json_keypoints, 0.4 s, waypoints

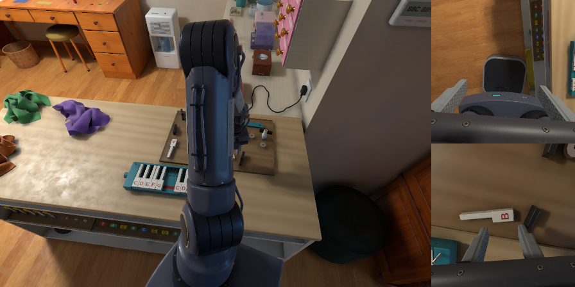R 126 -552 849, 0 0 -100, -87 -49 0, 45. L 375 42 1175, 0 0 -100, 0 -100 0, 110. Base. Head -68 52. Camera 0 -72 1535, 23 -57 -79, -93 -37 0
{"right": {"points": [126.0, -552.2, 969.3, 154.8, -536.2, 849.4, 97.9, -568.3, 849.3]}, "left": {"points": [375.0, 42.3, 1294.7, 374.8, -22.6, 1174.7, 374.8, 107.4, 1174.8]}, "base": [0.0, 0.0, 0.000], "head": [-1.190, 0.903]}

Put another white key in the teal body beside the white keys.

{"right": {"points": [125.4, -551.8, 925.4, 154.1, -536.1, 805.4, 97.2, -568.1, 805.4]}, "left": {"points": [374.8, 42.5, 1294.7, 374.7, -22.4, 1174.7, 374.7, 107.6, 1174.8]}}
